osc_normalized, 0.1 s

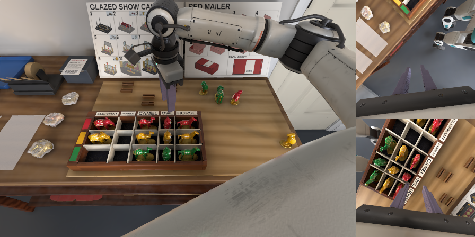R 496 -164 109, 0 0 -100, 100 -5 0, 45. L 329 381 241, 0 0 -100, -88 -47 0, 32. Base. Head -25 53. Camera 137 -32 518, 55 -26 -80, -42 -91 0

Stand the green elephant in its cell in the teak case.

[0.007, -0.150, 0.001, -0.010, 0.004, 0.197, 0.30, 0.000, 0.000, 0.000, 0.000, 0.000, 0.000, 0.49, 0.000, 0.000, 0.000, 0.000, 0.000]
